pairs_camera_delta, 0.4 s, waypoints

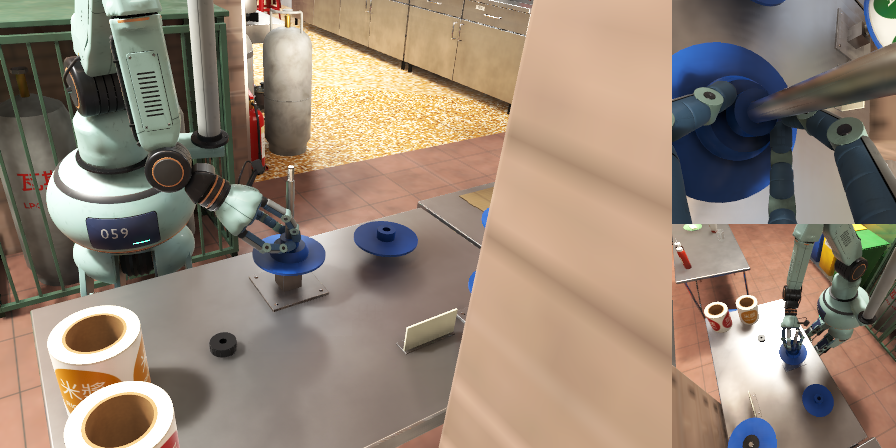R -83 28 1000, 77 49 41, 31 26 -91, 27, tips 0 -48 146, 7 2 147, -9 2 147. Camera 659, 4 -86 -51

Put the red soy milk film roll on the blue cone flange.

position x=-24 y=-21 z=-12 rotation rx=-4.7 ry=-3.4 rz=-2.5 grip=+74 thumb thumb_x=+0 thumb_y=-22 thumb_z=+1 index index_x=+40 index_y=+24 index_z=+0 middle middle_x=-37 middle_y=+24 middle_z=+0
